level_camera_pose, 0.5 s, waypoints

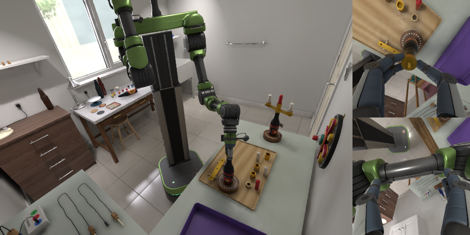R -244 114 905, 0 100 0, 28 0 -96, 126, tips 0 -75 146, 12 74 147, -12 74 147. L 191 648 613, 2 100 2, -21 3 -98, 21, tips 0 17 142, 12 -22 145, -12 -21 145. Base. Camera 1662, -7 53 85, 99 13 0
R439528476500600500528500404126t500500500i500500500m500500500 L548662403502600502479503402021t500500500i500500500m500500500 B500500500

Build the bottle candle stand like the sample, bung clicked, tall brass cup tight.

R440529476500600500528500404126 L548664404501600502479502402007t500481493i500520494m500520494
